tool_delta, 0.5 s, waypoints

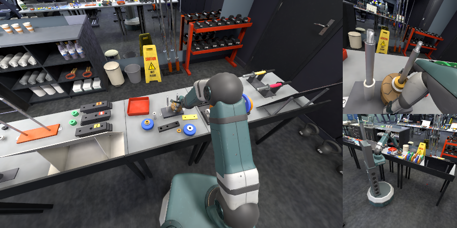R 39 702 610, -38 92 10, 28 0 96, 90, tips 16 -5 125, 21 99 126, 4 101 126. Base. Head 11 53. Camera 1543, 0 79 61, 100 0 0

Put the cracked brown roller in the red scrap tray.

R500500500500500500476t500522501i499487501m500491500 B500500500
